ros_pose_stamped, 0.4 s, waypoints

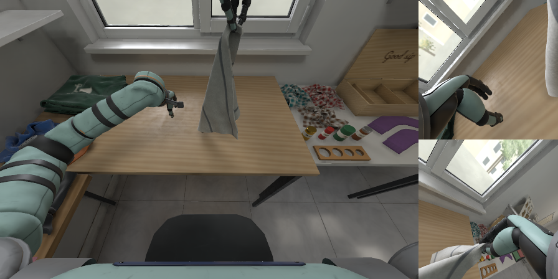R 504 -53 1279, 18 -16 -97, 71 -66 24, 0, tips 6 31 104, 18 37 104, 4 46 107. L 552 148 982, 6 0 -100, -100 1 -6, 40, tips 12 -13 105, 18 -66 105, 3 -66 105. Base. Head 0 49. Camera 124 2 1380, 58 0 -82, 0 -100 0
right_pose: {position: {x: 0.5036, y: -0.0527, z: 1.2791}, orientation: {x: 0.911, y: 0.395, z: 0.049, w: 0.112}}
right_gripper: {position: 0.0000}
right_thumb: {thumb_x: 0.0057, thumb_y: 0.0311, thumb_z: 0.1044}
right_index: {index_x: 0.0176, index_y: 0.0372, index_z: 0.1037}
right_middle: {middle_x: 0.0043, middle_y: 0.0459, middle_z: 0.1066}
left_pose: {position: {x: 0.5518, y: 0.1484, z: 0.9819}, orientation: {x: -0.702, y: 0.712, z: -0.020, w: 0.020}}
left_gripper: {position: 0.0404}
left_thumb: {thumb_x: 0.0122, thumb_y: -0.0126, thumb_z: 0.1049}
left_index: {index_x: 0.0179, index_y: -0.0657, index_z: 0.1050}
left_middle: {middle_x: 0.0031, middle_y: -0.0657, middle_z: 0.1055}
base: {forward: 0.0000, left: 0.0000, turn_left: 0.000}
head: {pan: -0.001, tilt: 0.851}

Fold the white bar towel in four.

right_pose: {position: {x: 0.5103, y: -0.0888, z: 1.2387}, orientation: {x: 0.927, y: 0.360, z: 0.038, w: 0.098}}
right_thumb: {thumb_x: 0.0187, thumb_y: 0.0722, thumb_z: 0.0796}
right_index: {index_x: 0.0144, index_y: 0.0147, index_z: 0.0883}
right_middle: {middle_x: 0.0043, middle_y: 0.0293, middle_z: 0.0973}
left_pose: {position: {x: 0.5520, y: 0.1483, z: 0.9821}, orientation: {x: -0.702, y: 0.712, z: -0.020, w: 0.020}}
left_gripper: {position: 0.0410}
left_thumb: {thumb_x: 0.0121, thumb_y: -0.0126, thumb_z: 0.1049}
left_index: {index_x: 0.0178, index_y: -0.0657, index_z: 0.1050}
left_middle: {middle_x: 0.0031, middle_y: -0.0656, middle_z: 0.1055}
base: {forward: -0.0001, left: 0.0000, turn_left: -0.001}
head: {pan: -0.003, tilt: 0.851}
